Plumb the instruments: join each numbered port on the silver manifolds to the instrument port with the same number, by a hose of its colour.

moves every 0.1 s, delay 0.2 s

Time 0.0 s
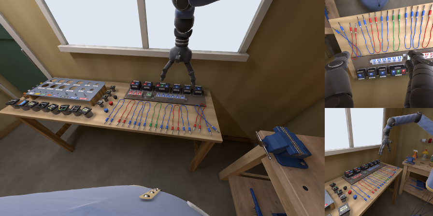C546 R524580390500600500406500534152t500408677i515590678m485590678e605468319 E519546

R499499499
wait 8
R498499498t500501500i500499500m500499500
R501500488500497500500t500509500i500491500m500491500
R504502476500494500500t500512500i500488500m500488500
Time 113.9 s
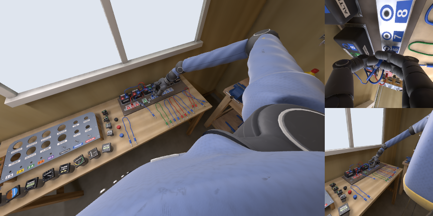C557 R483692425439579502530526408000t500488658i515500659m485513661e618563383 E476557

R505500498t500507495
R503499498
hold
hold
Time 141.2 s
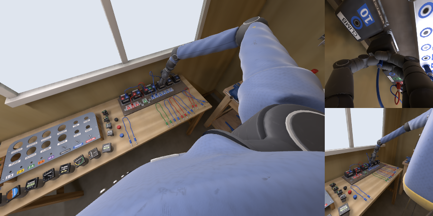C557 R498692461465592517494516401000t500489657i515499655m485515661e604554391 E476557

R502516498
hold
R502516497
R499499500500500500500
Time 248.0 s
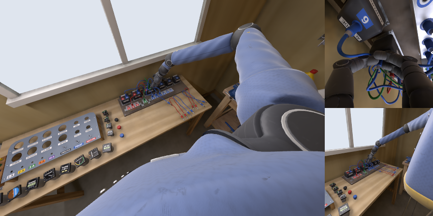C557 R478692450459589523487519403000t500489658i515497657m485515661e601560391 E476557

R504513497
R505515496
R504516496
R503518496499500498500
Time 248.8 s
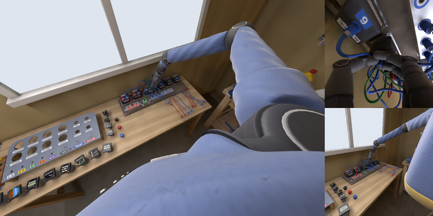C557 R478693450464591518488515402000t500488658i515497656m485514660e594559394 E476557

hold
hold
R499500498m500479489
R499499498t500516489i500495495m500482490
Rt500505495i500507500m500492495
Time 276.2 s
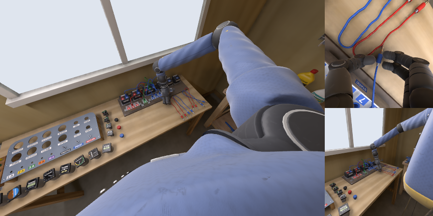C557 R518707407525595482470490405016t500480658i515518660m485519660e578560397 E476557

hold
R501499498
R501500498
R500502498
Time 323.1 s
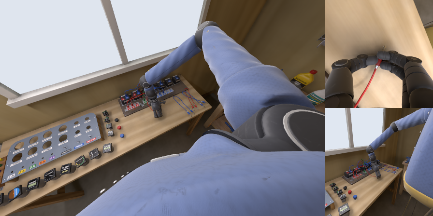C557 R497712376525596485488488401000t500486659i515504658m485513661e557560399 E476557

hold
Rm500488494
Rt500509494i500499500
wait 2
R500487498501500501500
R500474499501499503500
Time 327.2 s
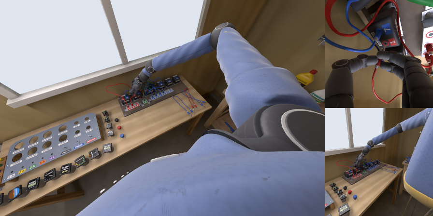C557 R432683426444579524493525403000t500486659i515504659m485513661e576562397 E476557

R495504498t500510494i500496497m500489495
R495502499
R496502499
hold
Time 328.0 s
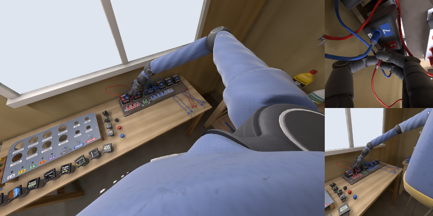C557 R429688426444579525493525403000t500487659i515502657m485513661e573565397 E476557

R506496497
R508496497
R508497497
R508498497
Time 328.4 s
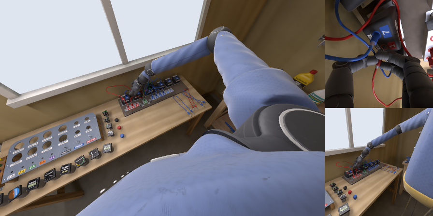C557 R430688426444579525493525403000t500487659i515501657m485513661e574565397 E476557

R507499498e505499499
R505500498e502498500
R504501498
R504501498
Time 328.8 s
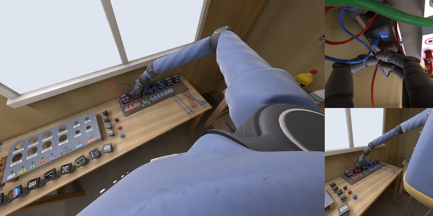C557 R434688425443579525493525403000t500487659i515501657m485514662e577565397 E476557

hold
R501499499
hold
Rt500512493i500497499m500486493
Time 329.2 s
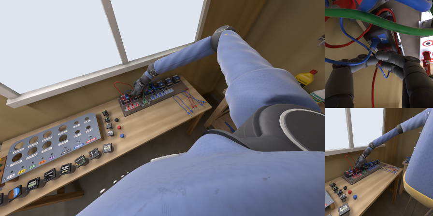C557 R435688425443579525493525403000t500487659i515501657m485514662e578564397 E476557

R500501499t500518488i500492495m500481489
R500503499t500521486i500490494m500478487
R500505499t500521485m500477487
R500506499i500491494
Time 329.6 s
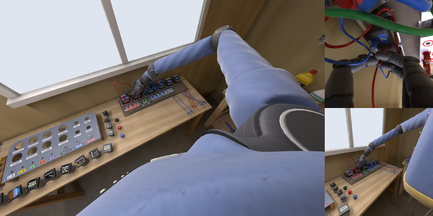C557 R435688425443579525493525403000t500488659i515500656m485514662e578564397 E476557

R501508499
R501509498
R501507498
R501507498
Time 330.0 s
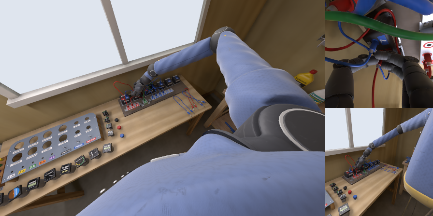C557 R435690426443579525493525403000t500488659i515499656m485514662e578566397 E476557

R501509498498500494500
R502510499496500489500
R502511499495500487500
R503512498494500487500
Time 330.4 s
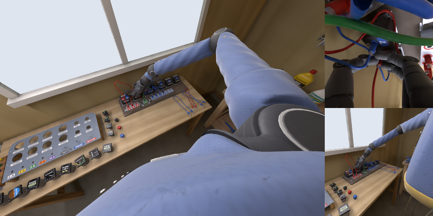C557 R434691426445580524494525403000t500488658i515499656m485514662e575566397 E476557

R503512498494500486500
R504510498495500487500
R504510498497500491500
R504510498
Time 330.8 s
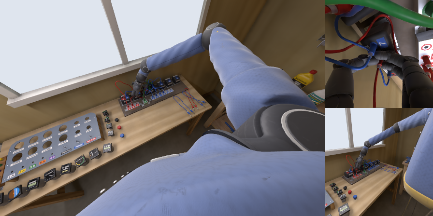C557 R435693426456588518497519402000t500489658i515499656m485514662e565561399 E476557

R504513498
R504515498
R503516499
R503518499
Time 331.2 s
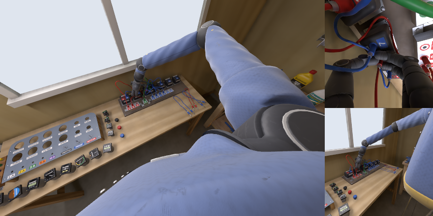C557 R435694426463592515498516401000t500489657i515498656m485515662e560560400 E476557

hold
R499499500500500500500
hold
hold
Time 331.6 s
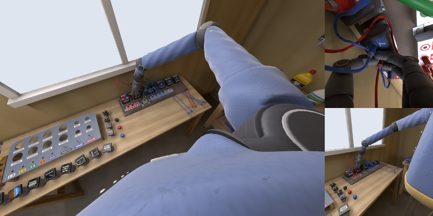C557 R434694427464592515498515401000t500489657i515498655m485515661e558561401 E476557

hold
hold
hold
hold
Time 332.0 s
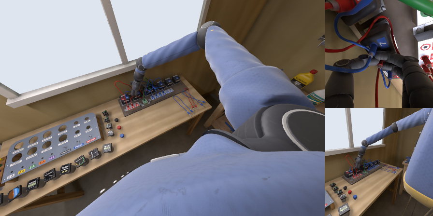C557 R434694426463592515498515401000t500490657i515499656m485515662e559561399 E476557

Rt500518488m500478488
R500499498t500511492i500499498m500483491
Rt500499498i500512502m500495496
R499497498t500491502i500519504m500503498
R499487498t500490502i500517504m500504498
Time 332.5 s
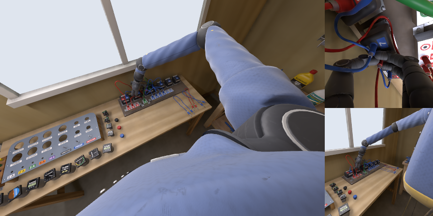C557 R434694426463592515498515401000t500489657i515500656m485515662e560561399 E476557

R501473495t500491502i500513504m500504499
R508458488t500494501i500508502m500502500e514474501
R515451479i500502500
R523454469501500499500t500501500
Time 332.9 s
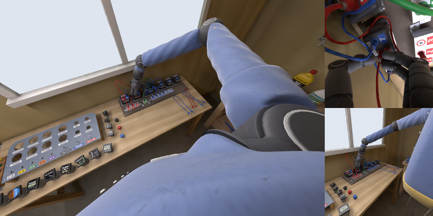C557 R435687424463592515498515401017t500479659i515518660m485519660e562558399 E476557

R531465462501500498500
R542481465499501495500t500502500i500499500e529483496
R551496472497503491500e523486496
R554505478496504489500t500501500e519489496
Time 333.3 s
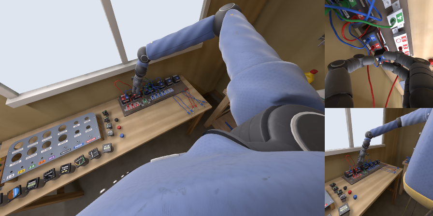C557 R446669412465592517498517402018t500479659i515519660m485519660e573545399 E476557

R556512481495504488500
R558512483495504487500
R559512483495504487500
R559513483495505487500e516498496
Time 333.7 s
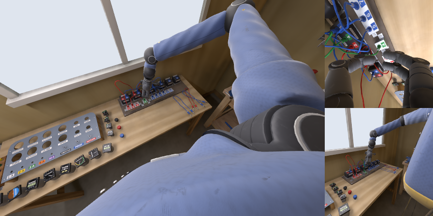C557 R470672403479597513494512401017t500480659i515519660m485519660e583541397 E476557

R558513483495505487500e515499496
R558512483495505487500e514500496
R558513483495505488500e516502495
R557512483495505488500e516503495
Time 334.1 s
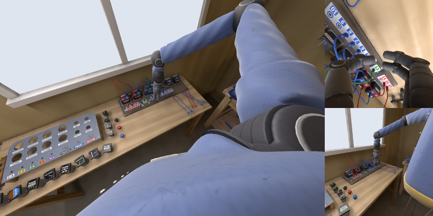C557 R494678397496600508489507401016t500480659i515519660m485519660e591539395 E476557

R558513483494505487500e514504496
R557512484494505488500e515505495
R558513484494505488500e514504495
R558514483494505488500
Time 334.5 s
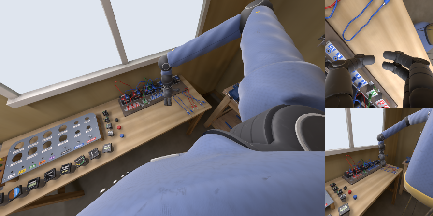C557 R519684390513599500483502401016t500480659i515519660m485519660e598542392 E476557

R557510484494505488500
R557513483494506488500
R555514484494505489500
R546525487495504491500e507516497
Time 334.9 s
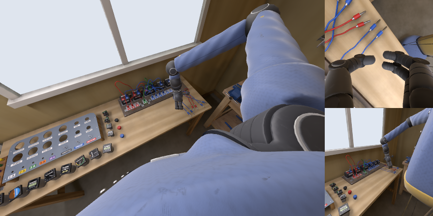C557 R544690383528596490476497403016t500480659i515519660m485519660e605544390 E476557

R534537490496503493500e497522501
R517536494e492522503
R504526497
R499513498
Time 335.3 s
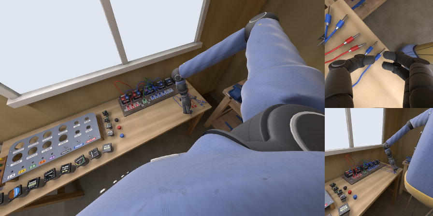C557 R562702379538591482469493405016t500480659i515519660m485519660e609550388 E476557

hold
R500499499
hold
hold
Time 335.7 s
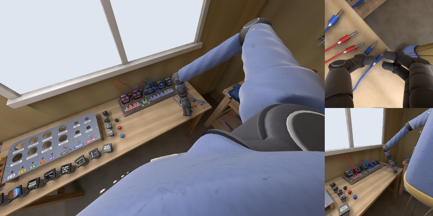C557 R562707378538591482470494405016t500480659i515519660m485519660e607554389 E476557

R499500500501501500500
R500502502
R501503502
R501504501500500501500
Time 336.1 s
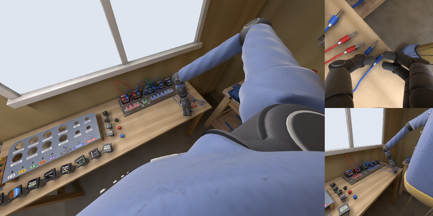C557 R562708379538591482469494405016t500480659i515519660m485519660e607555389 E476557

R500504500
R500504499
R499503498
R499503498
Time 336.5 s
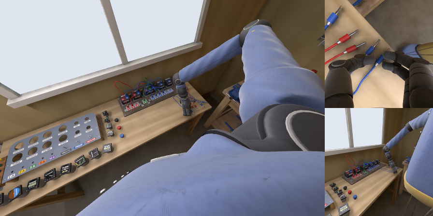C557 R563710380537591482469494405016t500480659i515519660m485519660e607556389 E476557

R499503499
R499504499
R499503499e503509498
R500498499m500500501e502502499
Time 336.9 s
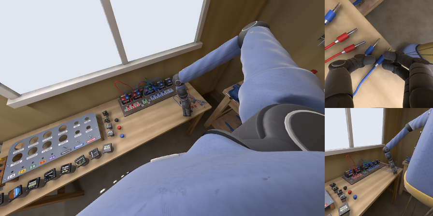C557 R563712380537591482469494405016t500480659i515519660m485519660e606557389 E476557

Re500499500
hold
hold
hold
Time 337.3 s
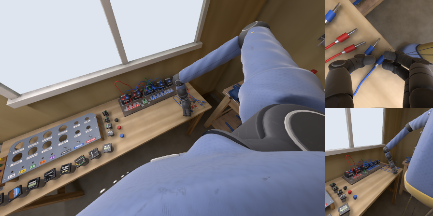C557 R563712380537591482469494405016t500480659i515519660m485519660e607557389 E476557

hold
hold
Rt500505500i500495500m500495501
Rm500495500
